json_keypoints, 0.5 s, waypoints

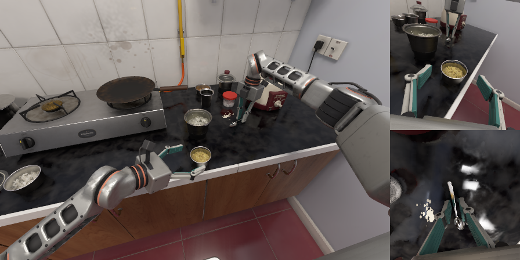R 692 -402 24, -3 7 -100, -90 -44 0, 20. L 473 -86 67, 42 -83 -38, -89 -45 0, 110. Camera 134 -20 515, 72 -18 -67, -24 -97 0
{"right": {"points": [695.7, -409.6, 143.3, 709.9, -392.8, 23.7, 673.8, -410.6, 23.6]}, "left": {"points": [422.3, 13.3, 111.9, 414.8, -115.2, 66.7, 530.5, -56.5, 66.9]}}

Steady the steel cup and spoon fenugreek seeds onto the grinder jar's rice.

{"right": {"points": [696.0, -409.5, 138.4, 701.1, -397.1, 18.7, 683.0, -406.1, 18.7]}, "left": {"points": [422.3, 13.3, 111.9, 414.9, -115.2, 66.7, 530.6, -56.4, 66.9]}}
